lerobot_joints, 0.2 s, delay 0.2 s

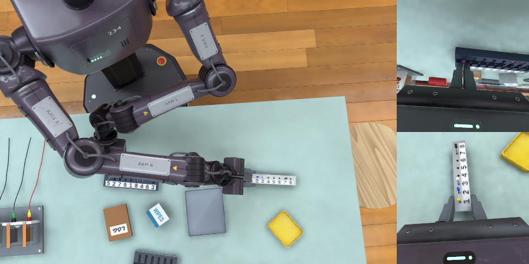R joints 81 -4 -109 55 -28 0 -86, 620 198 20, 36 56 -74, 85 -53 0, 30. L joints 54 5 -91 104 -40 -71 -69, 381 -191 33, 59 -39 -71, 54 84 -1, 2. Torso joints 733. Base. Camera 585 13 1332, -14 8 -99, 48 87 1
{"right_j1.pos": 81.0, "right_j2.pos": -4.2, "right_j3.pos": -108.7, "right_j4.pos": 54.8, "right_j5.pos": -28.2, "right_j6.pos": -0.2, "right_j7.pos": -86.1, "right_grip.pos": 27, "left_j1.pos": 54.1, "left_j2.pos": 4.9, "left_j3.pos": -91.2, "left_j4.pos": 103.8, "left_j5.pos": -39.9, "left_j6.pos": -70.6, "left_j7.pos": -69.2, "left_grip.pos": 2, "t1.pos": 732.6, "forward.pos": 0.0, "left.pos": 0.0, "turn_left.pos": 0.0}

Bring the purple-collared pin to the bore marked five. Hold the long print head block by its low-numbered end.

{"right_j1.pos": 81.0, "right_j2.pos": -4.2, "right_j3.pos": -108.7, "right_j4.pos": 54.8, "right_j5.pos": -28.2, "right_j6.pos": -0.2, "right_j7.pos": -86.1, "right_grip.pos": 1, "left_j1.pos": 47.9, "left_j2.pos": 10.1, "left_j3.pos": -86.8, "left_j4.pos": 110.6, "left_j5.pos": -36.9, "left_j6.pos": -74.8, "left_j7.pos": -61.6, "left_grip.pos": 0, "t1.pos": 732.6, "forward.pos": 0.0, "left.pos": 0.0, "turn_left.pos": 0.0}
